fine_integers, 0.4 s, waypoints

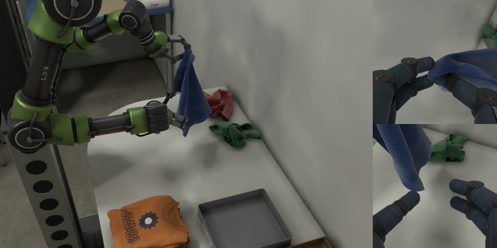R 360 -66 254, 64 40 -65, 52 -85 -1, 35, tips 0 -27 146, 12 25 147, -12 25 146. L 437 77 418, 91 0 -42, -42 -17 -89, 0, tips 0 6 142, 12 -9 145, -12 -8 144. Base. Camera 61 -1103 1152, 23 72 -65, 95 -30 0
36002,-6618,25402,-25639,-7110,-11727,3489,0,-2663,14582,1152,2529,14651,-1151,2543,14649,43669,7719,41794,-16740,14101,-10715,0,0,551,14189,1151,-896,14481,-1151,-751,14406,0,0,0

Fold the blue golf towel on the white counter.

33504,-654,25772,-23648,-7745,-13126,3690,0,-2719,14580,1151,2578,14648,-1151,2670,14650,43686,7713,41793,-16742,14100,-10713,0,0,-1687,12809,1151,1080,13478,-1151,1027,13512,-2,2,0
